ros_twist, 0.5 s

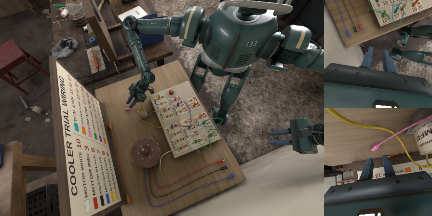R 450 -434 813, 65 -40 -65, 53 85 1, 25. L 420 263 980, 9 -51 -85, -98 -19 0, 25. Base. Camera 698 -46 1598, -35 -23 -91, -40 91 -8

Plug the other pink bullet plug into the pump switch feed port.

right_twist: {linear: {x: 0.022, y: -0.026, z: -0.064}, angular: {x: 0.07, y: 0.02, z: 0.20}}
right_gripper: {position: 0.037}
left_twist: {linear: {x: 0.000, y: 0.000, z: 0.000}, angular: {x: 0.00, y: 0.00, z: 0.00}}
left_gripper: {position: 0.025}
cmd_vel: {linear: {x: 0.000, y: 0.000}, angular: {z: 0.000}}
